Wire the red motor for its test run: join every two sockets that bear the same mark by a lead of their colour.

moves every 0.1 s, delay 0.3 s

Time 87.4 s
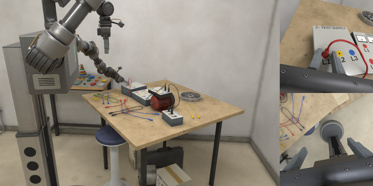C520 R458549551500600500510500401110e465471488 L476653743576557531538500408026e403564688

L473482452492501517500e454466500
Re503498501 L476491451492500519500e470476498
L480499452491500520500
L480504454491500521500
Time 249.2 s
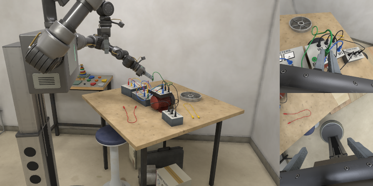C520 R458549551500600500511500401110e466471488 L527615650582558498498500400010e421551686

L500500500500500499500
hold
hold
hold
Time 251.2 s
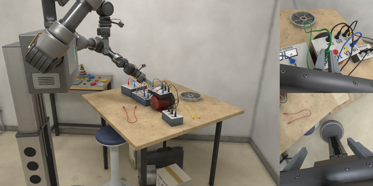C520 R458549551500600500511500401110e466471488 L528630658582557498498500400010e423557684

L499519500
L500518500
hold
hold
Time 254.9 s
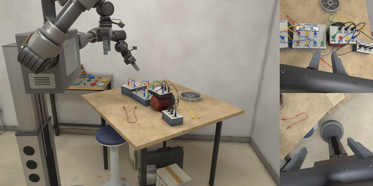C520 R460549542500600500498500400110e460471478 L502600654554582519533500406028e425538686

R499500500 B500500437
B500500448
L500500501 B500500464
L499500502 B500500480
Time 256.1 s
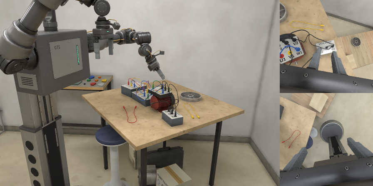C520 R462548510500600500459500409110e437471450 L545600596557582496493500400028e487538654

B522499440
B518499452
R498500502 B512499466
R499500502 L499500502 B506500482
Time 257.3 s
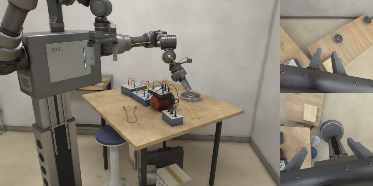C520 R466549478500600500433500425110e424471429 L571600536553582479463500407028e534538609

R499518502e500518500 L499518501e500518500
R500525501e501524499 L500525500e500524500
R501529499e503526499 L501529499e500525500
R500527499e502525499 L501526499e500524500
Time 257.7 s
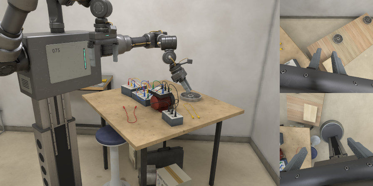C520 R466550477500600500433500426110e424472429 L572602535553582479463500407028e534539609

R500524499e500523499 L500524500e500523500
R499522500e500523500 L499522500e500523500
R499522500e500523500 L499522501e500523500
R499522500e499523500 L499522500e500523500
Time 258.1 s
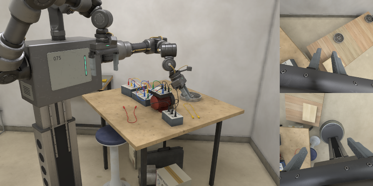C520 R466561477500600500433500426110e425482428 L572612535553582479463500407028e534549609

R500521500e499522501 L500521500e500523500
R500517500e497520502 L500517499e500521500
R500510500e497513502 L500509500e500514500
L499503500
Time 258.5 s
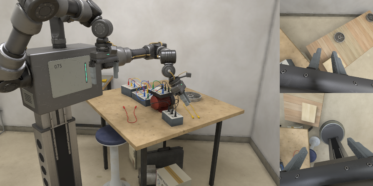C520 R466570477500600500433500426110e425491428 L571621535553582479463500407028e534558609

hold
hold
hold
hold
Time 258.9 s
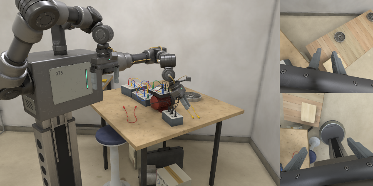C520 R466574477500600500433500426110e424496429 L572625535553582479463500407028e534564609

L502502505497495502500
L504504511494490505500
L506505516491487507500
L507505518491486508500
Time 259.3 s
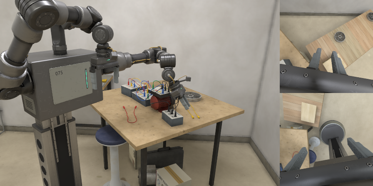C520 R466574477500600500433500426110e424496429 L572625535553582479463500407028e534564609

L507505520490484508500
L507505519491483508500
L507505519491484508500
L508505519491484508500
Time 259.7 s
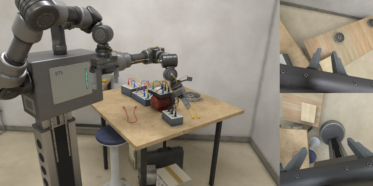C520 R466574477500600500433500426110e424496429 L574627540550584479478489403028e530565614

L508505520491483508500
L508505520491483508500
L508505520492483509500
L508505520492483509500
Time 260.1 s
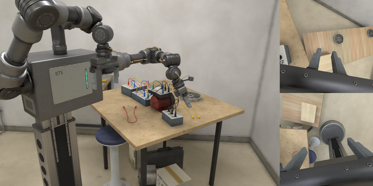C520 R466574477500600500433500426110e424496429 L576629548545587479502475403028e526566620

L508504520493483508500
L508505521493483508500
L508505521493483508500
L508506521493483508500
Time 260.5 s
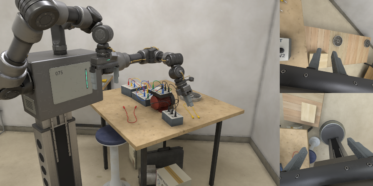C520 R466574477500600500433500426110e424496429 L580631556540589478527466410028e522567623

L508506521493483508500
L508506521494483509500
L508506521494482509500
L508506521495482508500
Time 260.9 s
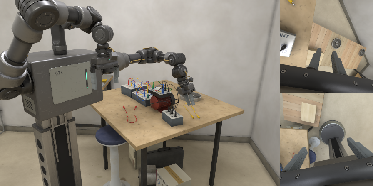C520 R466574477500600500433500426110e424496429 L583633564535591478550462423028e520567626

L508507521495482508500
L508507521495482508500
L508508522495482508500
L508509522495482508500
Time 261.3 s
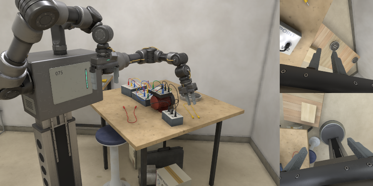C520 R466574477500600500433500426110e424496429 L586636572529593478571463441028e519567626

L508510522496482508500
L509510522496482509500
L509511522496482509500
L509512521496482508500
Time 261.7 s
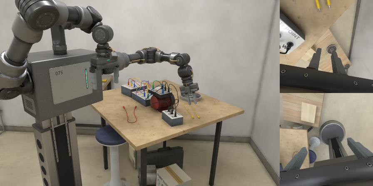C520 R466574477500600500433500426110e424496429 L589639581524594478587468462028e520567626

L508515521497482508500
L508516522498482508500
L508518522498482508500
L509521521498482508500
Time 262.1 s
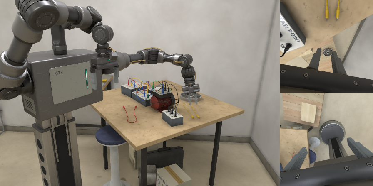C520 R466574477500600500433500426110e424496429 L593643589519596477597478487028e522567623

L509526522498481508500
L509529521498482508500
L507529519499484507500e519509475
L505527514499488505500e515512478
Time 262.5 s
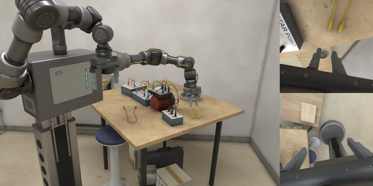C520 R466574477500600500433500426110e424496429 L596651598513597478599489511028e527569618

L503516509500493503500e509507485
L500507504500497501500e504505495
hold
hold
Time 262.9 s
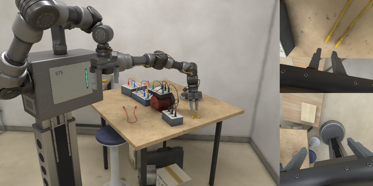C520 R466574477500600500433500426110e424496429 L599662605509597478595499532028e534572609

hold
L500504501496502499500
L500508502492505498500
L499511504488507497500
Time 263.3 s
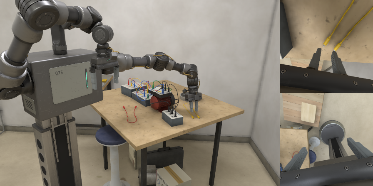C520 R466574477500600500433500426110e424496429 L599663606508597478594500535028e535574607

L498511504487509496500
L498514504487508496500
L498517503489507496500
L498519502493504498500
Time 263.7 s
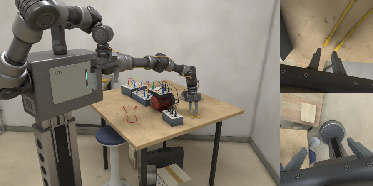C520 R466574477500600500433500426110e424496429 L599666607509595469595501530028e535577607

L499517500497502499500
L500511500
hold
hold
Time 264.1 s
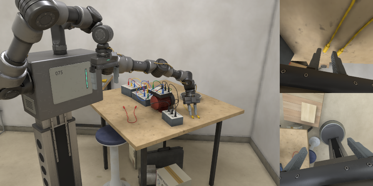C520 R466574477500600500433500426110e424496429 L598672608509589455598500521028e534586605

L500499500500500500472
hold
hold
L500500499
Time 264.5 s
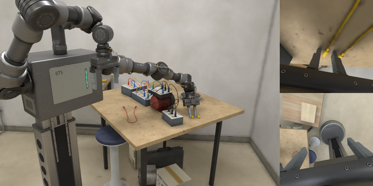C520 R466574477500600500433500426110e424496429 L598675608509588454598500520028e534589603

hold
hold
L500497499
L500481499498500499500
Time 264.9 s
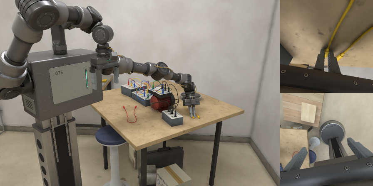C520 R466574477500600500433500426110e424496429 L598675608509588454598500520010e534589603

L500463500496500498500
L499447501492501496500
L497441499489502494500
L497440497486503491500
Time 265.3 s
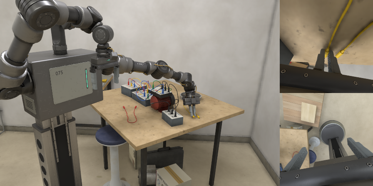C520 R466574477500600500433500426110e424496429 L598671608510588453598500520010e534587604

L497446496485503490500
L498465497489503493500
hold
hold
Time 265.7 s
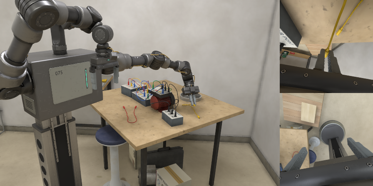C520 R466574477500600500433500426110e424496429 L598649607517578440598493518010e529573615

hold
L500500500
hold
hold
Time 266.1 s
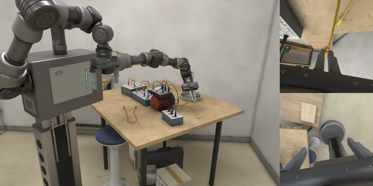C520 R466574477500600500433500426110e424496429 L597643607519573435598490517010e527571618

L499481498494501495500
L498463496489503489500
L495450496486504485500
L494450496486505485500e487494514
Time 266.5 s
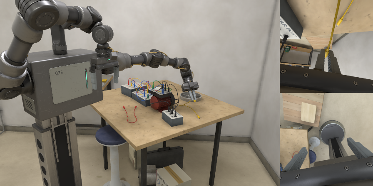C520 R466574477500600500433500426110e424496429 L597643607519573434598490517010e527571618

L494450495487506485500e487494511
L496449494488506484500
L495449493490507483500
L493446494491507482500
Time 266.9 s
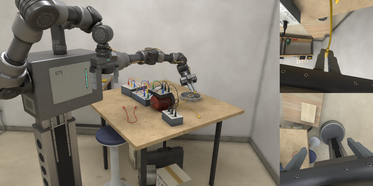C520 R466574478500600500433500426110e424496429 L596624605527556422595474515010e520568625

L492444493493506481500
L493442493494506481500
L494443492496506480500
L495446492498505480500
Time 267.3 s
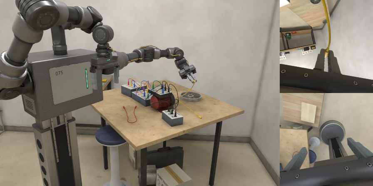C520 R466574477500600500433500426110e424496429 L594605603531539413588454511010e514565631

L495450491500504480500
L495453492502504480500
L495458493504504480500
L496462493505503480500
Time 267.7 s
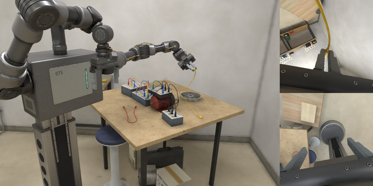C520 R466574477500600500433500426110e424496429 L592583600533527410574433507010e506562636

L497466493506502481500
L498469494506502481500
L498473495507502481500
L498475495507502480500
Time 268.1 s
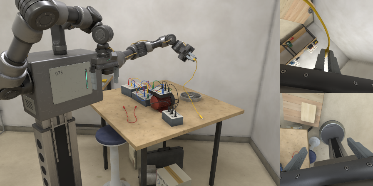C520 R466574477500600500433500426110e424496429 L590567597536523410553416499010e501560639

L498477496508501480500
L499479496508501481500
L500481496509500482500
L501482496509500482500
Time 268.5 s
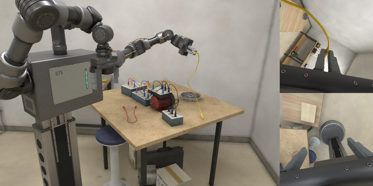C520 R466574477500600500433500426110e424496429 L589557595539523411530405489010e498557640

L501484497509500482500
L501485497509500482500
L502485498510500482500
L503486498511499482500
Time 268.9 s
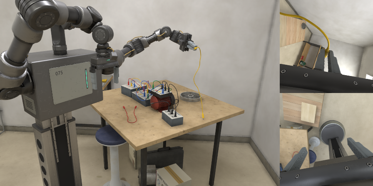C520 R466574477500600500433500426110e424496429 L589549594545523414506403477010e495555642

L503487499511499482500
L503487499511498483500
L504487500512498483500
L504487500512498483500e497494500
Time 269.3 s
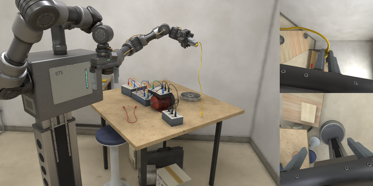C520 R466574477500600500433500426110e424496429 L590544593551524417483408464010e493552642

L505488500513498484500
L505488500513497484500
L506489501513497485500
L505488502513497485500
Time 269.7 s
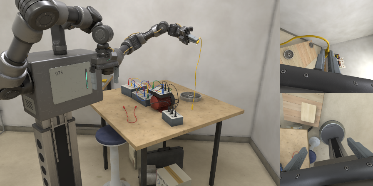C520 R466574477500600500433500426110e424496429 L592539593558524422465422449010e490549643

L505488502514497485500
L505488502515496485500
L505488502515496486500
L505488503515495487500
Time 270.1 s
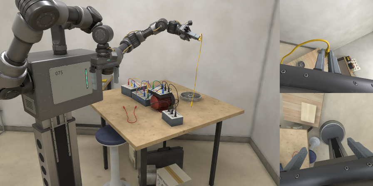C520 R466574477500600500433500426110e424496429 L594535593566525429453441435010e488545642

L505487504515495487500
L505487505516495488500
L505487505516496488500
L505487505516496489500
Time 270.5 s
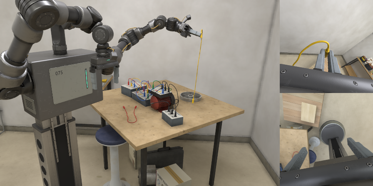C520 R466574477500600500433500426110e424496429 L596530594575526439448465422010e486540642

L504489504514496490500
L503490503511496493500
L501494501506498496500
hold
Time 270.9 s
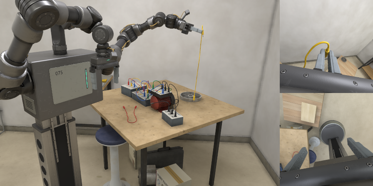C520 R466574477500600500433500426110e424496429 L598525597582526449449491414010e483534641

hold
L500500500500500500500
L500500500
hold
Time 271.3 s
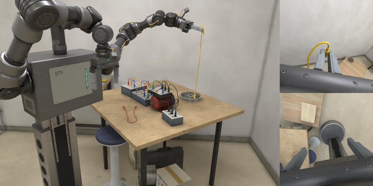C520 R466574477500600500433500426110e424496429 L599523597584526453451500413010e482530640

hold
hold
hold
hold
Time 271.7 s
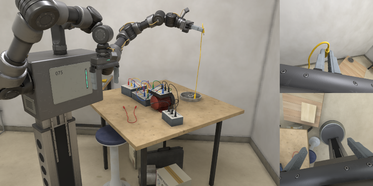C520 R466574477500600500433500426110e424496429 L599523597584526453451500413010e482530640

hold
hold
hold
hold
hold
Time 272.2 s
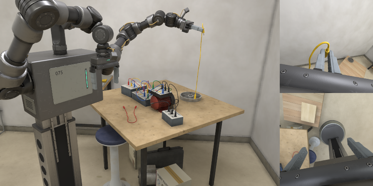C520 R466574477500600500433500426110e424496429 L599524597584526453451500413010e482530640

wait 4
R499498500 L499498500
R500494500e500495500 L500494500e500496500
R500488500e500488500 L500488500e500489500
R500482500e501481500 L499481500e500482500
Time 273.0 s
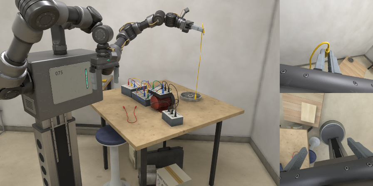C520 R466574477500600500433500426110e424496429 L599523597584526453451500413010e482530640

R499476500e499476500 L499476500e500477500
R499471499e497473501 L499470499e500473499
R499472499e498474501 L499472499e500473499
R500474499e499476500 L499473500e500474499
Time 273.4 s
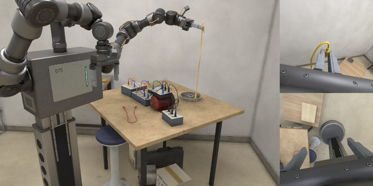C520 R466570478500600500433500426110e424492429 L599519597584526453451500413010e482526640

R500478500e501478500 L500478500e500478500
R500477500e500478500 L501477500e500478500
R500479500e501478500 L500479500e500479501
R500477500e500477500 L500476500e500477500
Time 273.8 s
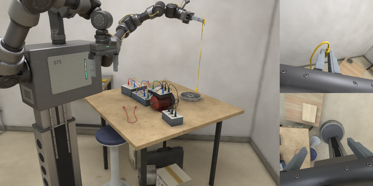C520 R466559477500600500433500426110e423482429 L599509597584526453451500413010e482516639

R499477500e500477500 L499477500e500477500
R499477500e500477500 L499477499e500477500
R499478499e500477500 L499478500e500478500
R500478500e500477500 L500477500e500478500
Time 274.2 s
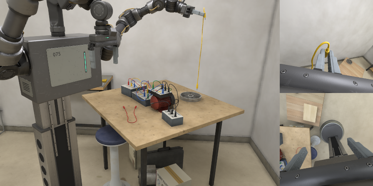C520 R466551477500600500433500426110e424473429 L599500597584526453451500413010e482508639

R500477500e500477500 L500477500e500477500
R500478500e501478500 L500478499e500478500
R500481500e502480498 L499481500e500480501
R499487499e503484498 L499487500e500485502
